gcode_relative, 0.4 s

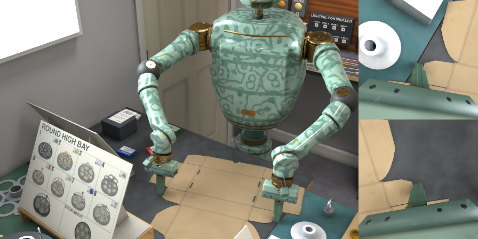R 595 -217 15, 25 -1 -97, 0 -100 1, 0. L 595 208 14, 26 1 -97, 1 -100 0, 0. Base. Camera 1659 317 1000, -80 -33 -50, -37 93 -4

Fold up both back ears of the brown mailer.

T1 G91 G1 X0.4 Y8.5 Z9.9
T2 G91 G1 X-0.1 Y-8.7 Z10.0
